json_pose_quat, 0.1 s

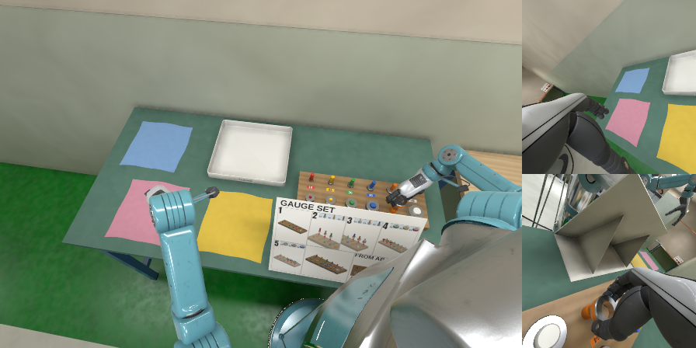R 128 -498 938, 0 -1 -100, 49 87 0, 44, tips 16 17 124, 22 75 125, 4 77 125. L 559 83 1191, 0 0 -100, -100 0 0, 96, tips 15 12 123, 21 -106 124, 4 -106 125. Base. Camera 201 138 1834, 35 -38 -86, -75 -66 -2
{"right": {"position": [0.128, -0.498, 0.938], "rotation": [0.003, 0.253, 0.967, -0.002], "gripper": 0.044, "thumb": [0.016, 0.017, 0.124], "index": [0.022, 0.075, 0.125], "middle": [0.004, 0.077, 0.125]}, "left": {"position": [0.559, 0.083, 1.191], "rotation": [0.000, 0.707, -0.707, 0.000], "gripper": 0.096, "thumb": [0.015, 0.012, 0.123], "index": [0.021, -0.106, 0.124], "middle": [0.004, -0.106, 0.125]}, "base": [0.000, 0.000, 0.000]}

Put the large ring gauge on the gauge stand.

{"right": {"position": [0.122, -0.489, 0.921], "rotation": [0.003, 0.240, 0.971, 0.002], "gripper": 0.029, "thumb": [0.016, 0.037, 0.120], "index": [0.021, 0.063, 0.122], "middle": [0.005, 0.069, 0.123]}}
